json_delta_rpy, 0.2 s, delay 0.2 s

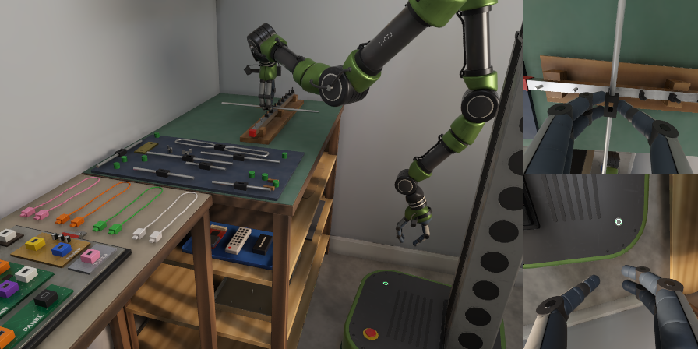R 102 -222 415, 12 0 -99, 99 0 12, 30, tips 0 -24 146, 12 23 147, -12 23 147. L 628 -102 893, 0 0 -100, 13 -99 0, 13, tips 0 16 145, 12 -14 147, -12 -14 147. Base. Camera 58 1133 1260, 39 -82 -42, -90 -43 0

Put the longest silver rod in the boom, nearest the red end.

{"left": {"grip": 0.00}}
